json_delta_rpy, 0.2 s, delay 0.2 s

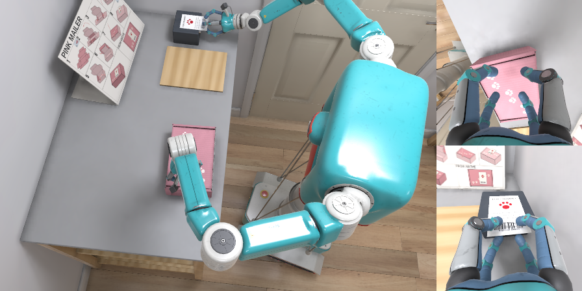R 667 -435 931, 93 9 -37, -17 -77 -62, 34, tips 0 -24 123, 24 0 123, 0 23 123, -24 0 123. L 486 245 995, 0 1 -100, 67 75 0, 55, tips 0 34 123, 33 0 123, 0 -34 123, -33 0 123. Base. Camera 296 606 2115, 10 -40 -91, -94 -35 5

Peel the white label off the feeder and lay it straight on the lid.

{"right": {"grip": 0.19, "thumb": {"thumb_x": 0.0, "thumb_y": 1.8, "thumb_z": 0.0}, "index": {"index_x": -2.4, "index_y": 0.0, "index_z": 0.1}, "middle": {"middle_x": 0.0, "middle_y": -1.6, "middle_z": 0.1}, "ring": {"ring_x": 2.1, "ring_y": 0.0, "ring_z": 0.1}}, "left": {"grip": 0.44}}
